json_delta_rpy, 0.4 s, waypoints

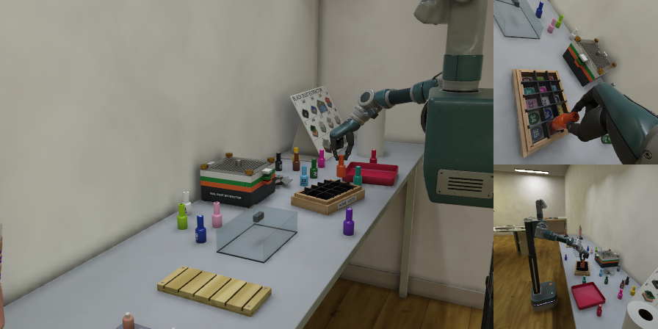R 394 -619 1039, 0 0 -100, 93 37 0, 7, tips 15 30 125, 16 59 126, 7 45 63, -10 42 56, -22 42 51. Base. Camera 108 1100 1488, 34 -90 -27, -94 -35 -2

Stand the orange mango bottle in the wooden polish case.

{"arm": {"position": {"x": 0.0, "y": -2.2, "z": -11.1}, "rotation": {"roll": -0.5, "pitch": 0.1, "yaw": 0.1}, "grip": 0.00, "thumb": {"thumb_x": 1.4, "thumb_y": 15.4, "thumb_z": -5.0}, "index": {"index_x": 2.5, "index_y": -15.1, "index_z": -5.3}, "middle": {"middle_x": -0.1, "middle_y": 0.1, "middle_z": 0.4}, "ring": {"ring_x": -0.1, "ring_y": 0.2, "ring_z": -0.1}, "little": {"little_x": 0.3, "little_y": 0.0, "little_z": -0.1}}, "base": {"forward": 0.4, "left": -0.9, "turn_left": 0.0}}
